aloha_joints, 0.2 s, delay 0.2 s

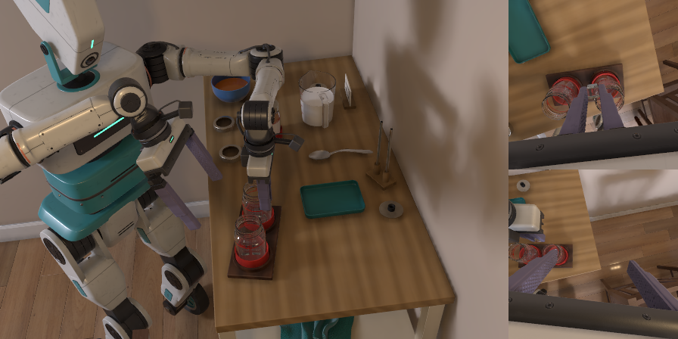R joints 127 26 -96 90 -73 80 -140, 518 -51 372, 38 18 -91, 43 -91 0, 128. L joints 93 31 -80 88 -88 101 -90, 501 145 191, 1 0 -100, 54 -84 0, 21. Torso joints 350. Base. Camera 1151 -548 1163, -52 53 -67, 76 64 -8
[1.616, 0.537, -1.398, 1.538, -1.544, 1.766, -1.564, 0.16, 2.214, 0.451, -1.681, 1.577, -1.273, 1.402, -2.437, 1.00, 0.350, 0.000, 0.000, 0.000]

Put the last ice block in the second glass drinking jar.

[1.619, 0.434, -1.398, 1.552, -1.532, 1.766, -1.396, 0.00, 2.213, 0.451, -1.681, 1.577, -1.273, 1.402, -2.437, 1.00, 0.350, 0.000, 0.000, 0.000]
